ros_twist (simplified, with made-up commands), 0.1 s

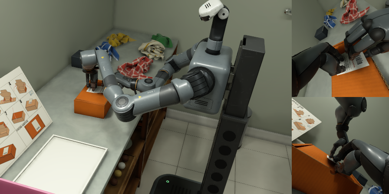R 538 17 907, 77 5 -64, 64 4 77, 27, tips 18 24 123, 25 67 124, 6 67 124, -14 68 121. L 605 29 897, -7 7 -100, -35 93 8, 15, tips 17 -30 124, 25 -62 125, 6 -61 124, -14 -63 121. Base. Camera 6 1368 1723, 20 -84 -51, -95 -29 11

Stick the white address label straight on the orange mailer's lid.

right_twist: {linear: {x: 0.000, y: 0.000, z: 0.000}, angular: {x: 0.00, y: 0.00, z: 0.00}}
right_gripper: {position: 0.033}
right_thumb: {thumb_x: 0.000, thumb_y: 0.000, thumb_z: 0.000}
right_index: {index_x: 0.000, index_y: 0.000, index_z: 0.000}
right_middle: {middle_x: 0.000, middle_y: 0.000, middle_z: 0.000}
right_ring: {ring_x: 0.000, ring_y: 0.000, ring_z: 0.000}
left_twist: {linear: {x: 0.000, y: 0.000, z: 0.000}, angular: {x: 0.00, y: 0.00, z: 0.00}}
left_gripper: {position: 0.021}
left_thumb: {thumb_x: 0.000, thumb_y: 0.000, thumb_z: 0.000}
left_index: {index_x: 0.010, index_y: -0.013, index_z: 0.002}
left_middle: {middle_x: 0.000, middle_y: 0.000, middle_z: 0.000}
left_ring: {ring_x: 0.000, ring_y: 0.000, ring_z: 0.000}
cmd_vel: {linear: {x: 0.000, y: 0.000}, angular: {z: 0.00}}
